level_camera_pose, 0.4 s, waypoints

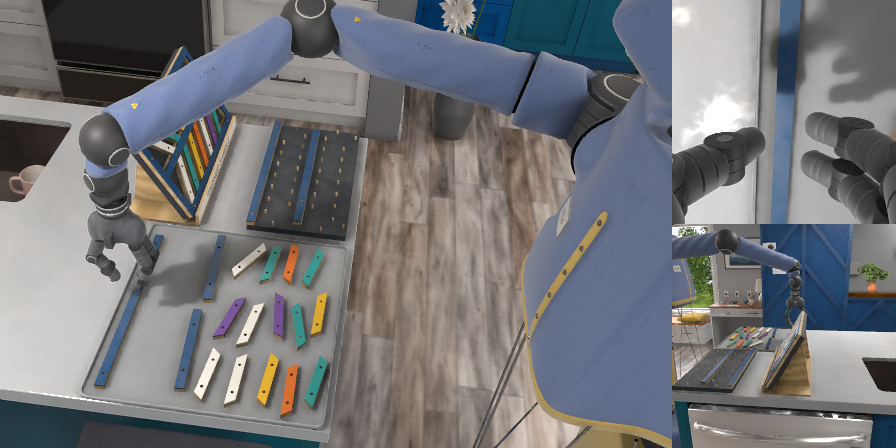R -359 1123 1043, 1 100 0, 99 -1 -11, 26, tips 0 -25 177, 15 24 179, -15 23 178. Base. Camera 2149, 4 67 74, 100 -6 0
R410781511501600500599499489026t500500500i500500500m500500500 B500500500

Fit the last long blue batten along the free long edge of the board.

R411799511501600500599499489026t500501499
